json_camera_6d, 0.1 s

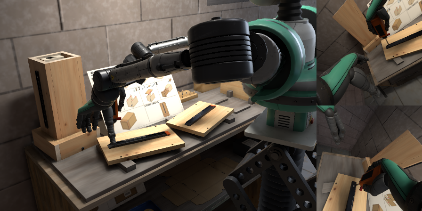R -165 9 1082, -4 92 38, -99 1 -12, 36, tips 15 20 124, 22 71 125, 4 71 125, -13 71 121, -28 86 110. L -163 82 891, 4 92 38, 64 27 -72, 96, tips 15 12 123, 21 -106 124, 4 -106 125, -13 -107 122, -28 -104 102. Base. Camera 1454, -3 -92 -38
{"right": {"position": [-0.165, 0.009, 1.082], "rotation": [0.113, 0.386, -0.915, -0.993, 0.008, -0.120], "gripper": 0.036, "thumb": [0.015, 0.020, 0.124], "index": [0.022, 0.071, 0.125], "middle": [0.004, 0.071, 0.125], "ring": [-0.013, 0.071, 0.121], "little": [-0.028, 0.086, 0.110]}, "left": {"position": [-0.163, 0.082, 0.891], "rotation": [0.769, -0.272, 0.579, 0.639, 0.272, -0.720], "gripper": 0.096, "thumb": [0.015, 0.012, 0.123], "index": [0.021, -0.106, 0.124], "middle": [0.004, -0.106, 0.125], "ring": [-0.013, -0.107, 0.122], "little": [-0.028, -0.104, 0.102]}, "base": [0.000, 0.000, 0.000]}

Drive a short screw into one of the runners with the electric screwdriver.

{"right": {"position": [-0.165, 0.022, 1.090], "rotation": [0.108, 0.384, -0.917, -0.994, 0.017, -0.110], "gripper": 0.021, "thumb": [0.019, 0.060, 0.109], "index": [0.020, 0.050, 0.119], "middle": [0.005, 0.059, 0.122], "ring": [-0.012, 0.066, 0.120], "little": [-0.028, 0.086, 0.110]}, "left": {"position": [-0.165, 0.083, 0.892], "rotation": [0.768, -0.273, 0.579, 0.639, 0.271, -0.720], "gripper": 0.096, "thumb": [0.015, 0.012, 0.123], "index": [0.021, -0.106, 0.124], "middle": [0.004, -0.106, 0.125], "ring": [-0.013, -0.107, 0.122], "little": [-0.028, -0.104, 0.102]}, "base": [0.000, 0.000, 0.000]}
